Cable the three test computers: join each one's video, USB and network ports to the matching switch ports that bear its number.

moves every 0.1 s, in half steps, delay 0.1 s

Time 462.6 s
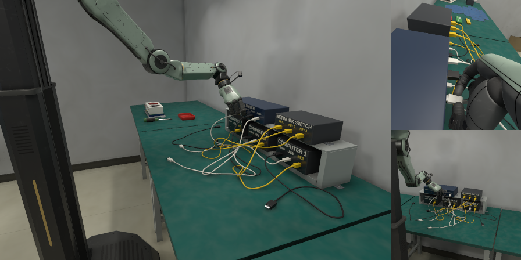C517 R559565517538592504502504400001t518542627i527570631m508554576r486552567e461500499

hold
R514496503t508516492
hold
hold
hold
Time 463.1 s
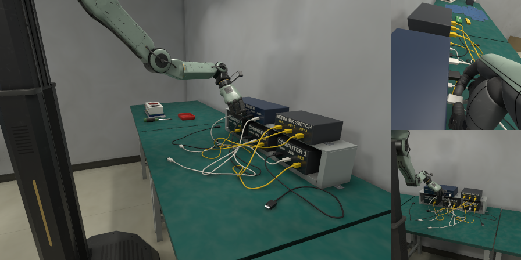C517 R559565517538593504501504400001t518542627i526570631m508554576r486552567e462499499

R512498502503498499500
R512498502504496499500t509522488i503477483
R514498503506496500500t509524487i503476482
R514498503506498500500i504475482
R514498503504498499500t510524487
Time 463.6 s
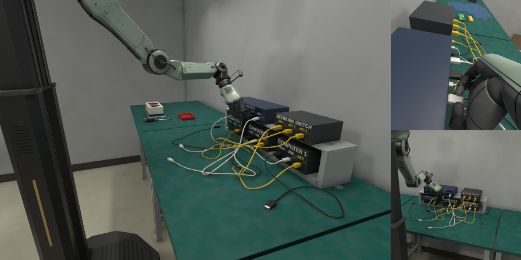C517 R559565517537592508503507400001t518542627i525570630m508554576r486552567e461500498

R516498504504498499500
R518498504
R519496507t508524486i505476484
hold
hold
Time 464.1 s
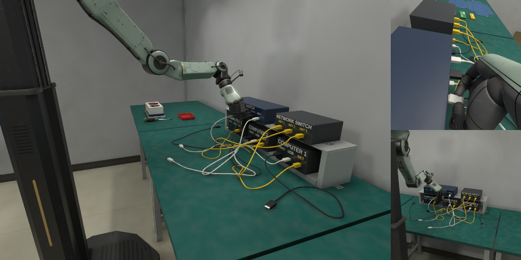C517 R560565517537592510504509400000t517543627i524570630m508554576r486552567e461501497

hold
R517496506499498502500
R517496506499494502500
R519494507499492502500
R523494508499492502500
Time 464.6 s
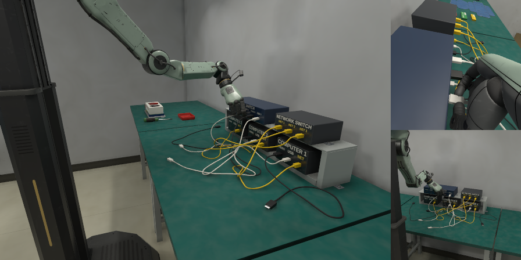C517 R560565517536593510506508401000t516543627i524570630m508554576r486552567e461501497

R524494509499494502500
R524496511498496499500
R526496512
R527494514
R529496515
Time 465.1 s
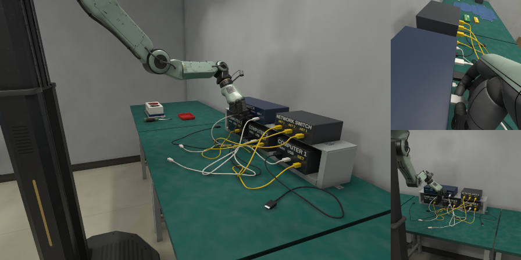C517 R561565517535593509509507401000t514544626i524571630m508554576r486552567e462500497

R526498512
R523496513
R525496513
hold
hold
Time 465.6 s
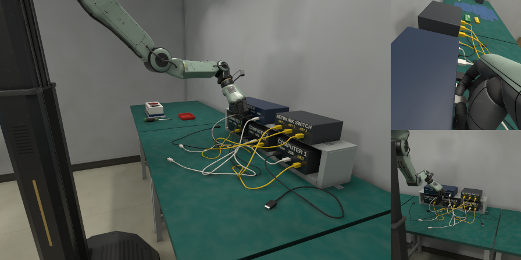C517 R562565517535593510509507401000t513544626i524571630m508554576r486552567e463499498

hold
R512498507498494499500t510517492i504481489
R504500501496490501500t503506498i501493497
R499500502489488500500t499500500i501500500
R499502502485488499500t499500499i500501500
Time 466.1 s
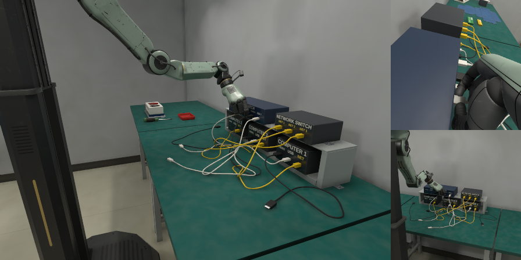C517 R562565517535593509513505401000t513543627i524571631m508554576r486552567e461501497

R500502500t500499499
R498502499496498501500i500500499
Rt500497500i500501499
Rt500496500i500503499
Rt500496500i500503500
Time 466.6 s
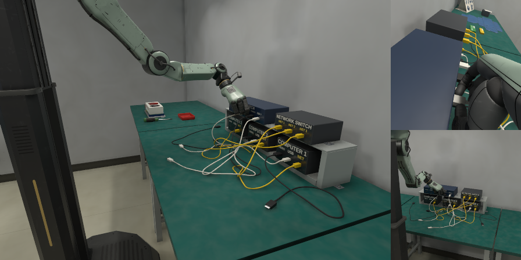C517 R562565517535594505518498402004t513541626i524574630m508554576r486552567e460501498

Rt501498500m500500501r500499501
Rt505499502m500499506r500498506
Rt507499502m500498509
R495490496t506495502i499503500m500498509r500499507
R486472493t504495501m500500507r500499506
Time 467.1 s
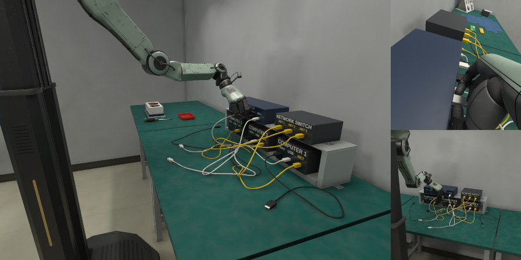C517 R561565517535594505518498402008t519537628i524577630m508552583r486549573e460501498

R469460491500498500500r500499505
R454458492500496500500m500500503
R446462491500494500500t501500500r500500502
R445474503502482501500
R446492525502468501500
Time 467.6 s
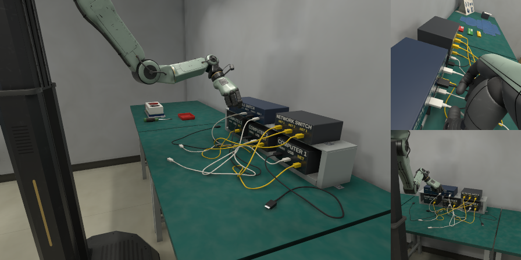C517 R551554515535593507523499403014t522533628i523579630m508552590r486548579e450510493

R448506536502460501500
R453512540502456501500
R460516541502456501500
R463518538502456501500
R467522533502456501500
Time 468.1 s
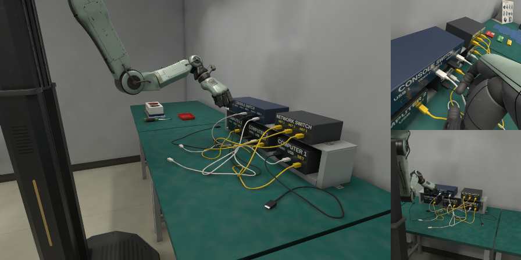C517 R537557525528594521558501419014t522533628i523579630m508552590r486548580e434519485

R471526526501456503500
R476528519501456503500
R480532514501456503500
R483534513501456503500
R485536512502456501500
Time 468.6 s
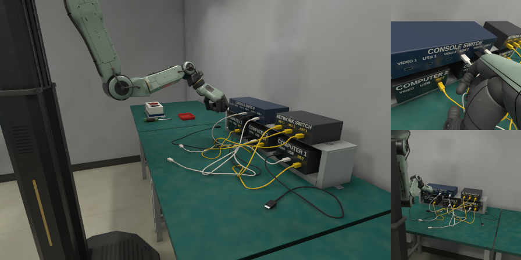C517 R530564532515594531587503451014t522533628i523579630m508552590r486548580e424523477

R486538510500456500500
R488538509499458502500
R490538505499458502500
R494540500500456500500
R500544489500456500500
